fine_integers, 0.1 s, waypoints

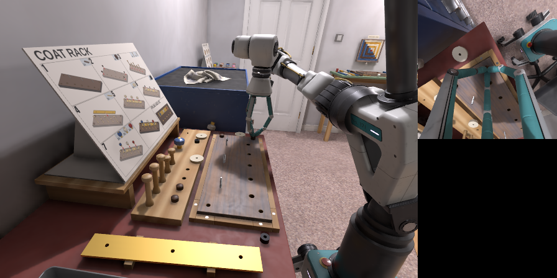R 384 -236 45, 0 0 -100, -37 93 0, 1, tips 0 -8 199, 6 3 198, -6 3 198. Base. Camera 551 505 362, 0 -91 -42, -100 -1 3
38399,-23607,4476,-5948,30839,39,103,0,-773,19884,608,293,19824,-554,294,19849,0,0,0

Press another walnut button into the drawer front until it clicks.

38376,-23549,4377,-5967,30817,-22,0,0,-690,19831,446,251,19737,-385,208,19758,35,-13,1
